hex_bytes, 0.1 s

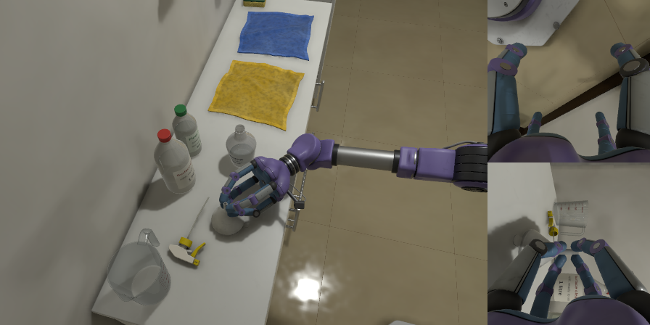R -68 827 418, -82 6 -57, -44 -71 55, 20, tips 0 -19 180, 20 0 180, 0 20 180, -21 1 180. L 505 1407 -320, -14 99 -7, 96 12 -24, 195, tips 0 109 179, 109 0 179, 0 -109 179, -109 0 179. Camera 1708, -3 83 55, 100 4 0

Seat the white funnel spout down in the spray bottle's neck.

8058058007FB8047F3FB18008267EA7CB8057E37FE7C27DC83E7FD7DE800800800800800800000800800800800800800800800800800800800
